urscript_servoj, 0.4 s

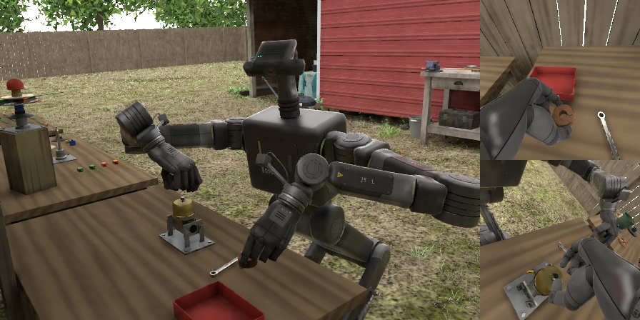R joints 102 29 -70 89 123 -89 -44, 440 -42 994, -7 -3 -100, -38 93 0, 12, tips 17 26 107, 18 63 108, 6 44 74, -10 40 66, -21 39 59. L joints 86 72 -67 129 61 -68 89, 490 232 929, 16 -45 -88, -94 -34 0, 24, tips 14 -19 124, 15 -70 126, 7 -45 63, -10 -43 56, -22 -42 51. Torso joints 184. Base. Camera 1068 800 1378, -68 -68 -28, -70 71 -4
servoj([1.7793, 0.5057, -1.2171, 1.5570, 2.1381, -1.5518, -0.7697]) # right
rq_move(222) # right
set_thumb([0.017, 0.026, 0.107]) # right
set_index([0.018, 0.063, 0.108]) # right
set_middle([0.006, 0.044, 0.074]) # right
set_ring([-0.010, 0.040, 0.066]) # right
set_little([-0.021, 0.039, 0.059]) # right
servoj([1.5095, 1.2638, -1.1711, 2.2506, 1.0723, -1.1887, 1.5556]) # left
rq_move(192) # left
set_thumb([0.014, -0.019, 0.124]) # left
set_index([0.015, -0.070, 0.126]) # left
set_middle([0.007, -0.045, 0.063]) # left
set_ring([-0.010, -0.043, 0.056]) # left
set_little([-0.022, -0.042, 0.051]) # left
set_torso([0.184])
set_base([0.000, 0.000, 0.0000])

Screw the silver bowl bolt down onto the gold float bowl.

servoj([1.8230, 0.2688, -1.2645, 1.2770, 2.2466, -1.9870, -1.5556]) # right
rq_move(236) # right
set_thumb([0.017, 0.031, 0.105]) # right
set_index([0.018, 0.061, 0.106]) # right
set_middle([0.006, 0.044, 0.073]) # right
set_ring([-0.010, 0.040, 0.065]) # right
servoj([1.5112, 1.2643, -1.1698, 2.2519, 1.0742, -1.1899, 1.5557]) # left
rq_move(233) # left
set_thumb([0.016, -0.031, 0.122]) # left
set_index([0.016, -0.058, 0.123]) # left
set_middle([0.007, -0.045, 0.062]) # left
